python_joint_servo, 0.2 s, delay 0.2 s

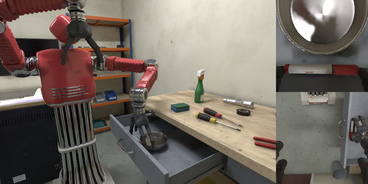R joints 129 6 -94 75 123 -98 -19, 470 46 1174, 0 0 -100, 0 100 0, 126, tips 18 -74 147, 18 74 147, -18 74 147, -18 -74 147. L joints 88 49 -104 98 -98 72 50, 517 276 770, 0 0 -100, 100 0 0, 126, tips 19 89 137, 18 -89 137, -18 -73 145, -18 73 145. Torso joints 383. Camera 1121 -41 1179, -86 45 -23, 47 88 -3
right.servo_j([2.260, 0.103, -1.642, 1.313, 2.152, -1.713, -0.340])
right.gripper.move(0.126)
right.move_thumb(0.018, -0.074, 0.147)
right.move_index(0.018, 0.074, 0.147)
right.move_middle(-0.018, 0.074, 0.147)
right.move_ring(-0.018, -0.074, 0.147)
left.servo_j([1.540, 0.864, -1.810, 1.704, -1.702, 1.256, 0.872])
left.gripper.move(0.126)
left.move_thumb(0.019, 0.089, 0.137)
left.move_index(0.018, -0.089, 0.137)
left.move_middle(-0.018, -0.073, 0.145)
left.move_ring(-0.018, 0.073, 0.145)
torso.move(0.383)

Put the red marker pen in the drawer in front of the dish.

right.servo_j([2.260, 0.104, -1.642, 1.314, 2.152, -1.713, -0.340])
left.servo_j([1.484, 0.839, -1.821, 1.658, -1.736, 1.206, 0.866])
left.move_middle(-0.018, -0.060, 0.149)
left.move_ring(-0.018, 0.061, 0.149)
